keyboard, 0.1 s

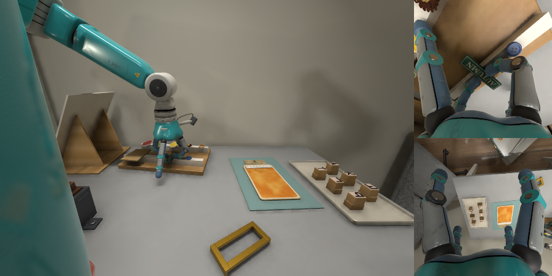R 279 -11 104, 0 100 0, -65 0 76, 126, tips 0 -73 123, 72 0 123, 0 72 123, -72 0 123. L -110 216 428, 2 100 8, 99 -1 -15, 14, tips 0 14 108, 89 0 115, 0 -14 108, -90 0 114. Head 49 19. Camera 1047, 0 33 95, 100 0 0

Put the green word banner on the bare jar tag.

L> r1 x14 thumb 0 -1 0 index -1 0 1 middle 0 2 0
